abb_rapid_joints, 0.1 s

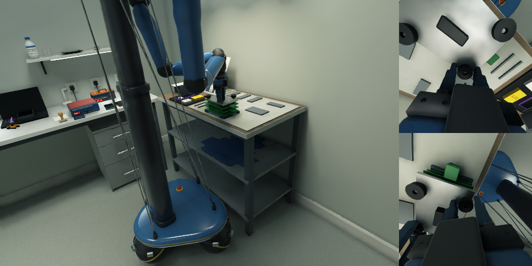R joints -32 -7 111 0 -105 92, 345 -51 899, 0 0 -100, -87 -50 0, 38. L joints -22 6 98 0 -103 -131, 443 70 898, 0 0 -100, -45 89 -1, 38. Torso joints 778. Base. Camera -430 -992 1296, 49 75 -44, 81 -58 -10
T_ROB_R: MoveAbsJ [-31.8,-6.6,111.4,0.0,-104.6,91.9], vmax, fine, tool0;
T_ROB_R: g_MoveTo 38.0;
T_ROB_L: MoveAbsJ [-21.9,5.6,97.7,0.1,-103.0,-131.4], vmax, fine, tool0;
T_ROB_L: g_MoveTo 38.0;
Set_torso [778.0];
Set_base [0.0,0.0,0.0];

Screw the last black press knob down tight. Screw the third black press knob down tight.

T_ROB_R: MoveAbsJ [-31.8,-6.6,111.4,0.1,-104.6,65.2], vmax, fine, tool0;
T_ROB_L: MoveAbsJ [-21.9,5.6,97.7,0.0,-103.0,-104.6], vmax, fine, tool0;
Set_base [-0.1,0.1,0.0];
